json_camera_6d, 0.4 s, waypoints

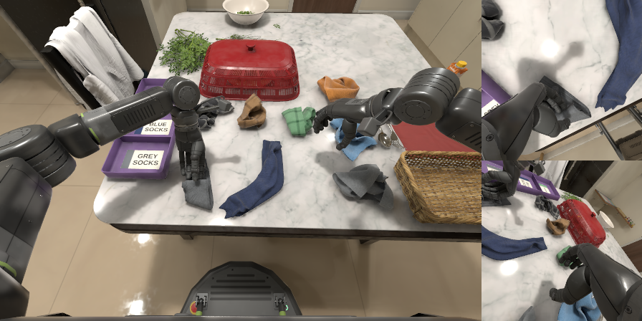R 231 -62 554, 0 55 84, -57 -69 45, 57, tips 15 11 124, 21 82 125, 4 83 125, -13 83 122, -27 85 109. L -121 43 586, 3 99 -10, 1 -10 -100, 19, tips 15 -30 125, 21 -63 125, 4 -64 125, -13 -64 122, -27 -66 109. Base. Head 0 52. Camera 561, 0 -55 -84
{"right": {"position": [0.231, -0.062, 0.554], "rotation": [-0.820, 0.480, -0.313, -0.573, -0.685, 0.449], "gripper": 0.057, "thumb": [0.015, 0.011, 0.124], "index": [0.021, 0.082, 0.125], "middle": [0.004, 0.083, 0.125], "ring": [-0.013, 0.083, 0.122], "little": [-0.027, 0.085, 0.109]}, "left": {"position": [-0.121, 0.043, 0.586], "rotation": [0.999, -0.031, 0.017, 0.014, -0.098, -0.995], "gripper": 0.019, "thumb": [0.015, -0.030, 0.125], "index": [0.021, -0.063, 0.125], "middle": [0.004, -0.064, 0.125], "ring": [-0.013, -0.064, 0.122], "little": [-0.027, -0.066, 0.109]}, "base": [0.000, 0.000, 0.000], "head": [0.001, 0.906]}

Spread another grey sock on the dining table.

{"right": {"position": [0.231, -0.062, 0.554], "rotation": [-0.820, 0.480, -0.313, -0.573, -0.685, 0.449], "gripper": 0.056, "thumb": [0.015, 0.011, 0.124], "index": [0.021, 0.082, 0.125], "middle": [0.004, 0.083, 0.125], "ring": [-0.012, 0.083, 0.122], "little": [-0.028, 0.084, 0.109]}, "left": {"position": [-0.121, 0.026, 0.593], "rotation": [0.999, -0.031, 0.017, 0.016, -0.020, -1.000], "gripper": 0.025, "thumb": [0.015, -0.027, 0.124], "index": [0.021, -0.067, 0.125], "middle": [0.004, -0.067, 0.125], "ring": [-0.013, -0.067, 0.122], "little": [-0.027, -0.069, 0.109]}, "base": [0.000, 0.000, 0.000], "head": [-0.001, 0.904]}
